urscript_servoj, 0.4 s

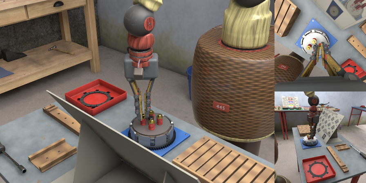R joints 17 10 39 101 0 30 131, 487 -135 97, -1 0 -100, 53 -85 -1, 6. Torso joints 271. Camera 1154 331 620, -71 -51 -49, -57 82 -3
servoj([0.2908, 0.1796, 0.6841, 1.7677, 0.0065, 0.5159, 2.2862])
rq_move(243)
set_torso([0.271])

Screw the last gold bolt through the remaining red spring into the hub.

servoj([0.2906, 0.1806, 0.6865, 1.7686, 0.0052, 0.5113, 2.2750])
rq_move(224)
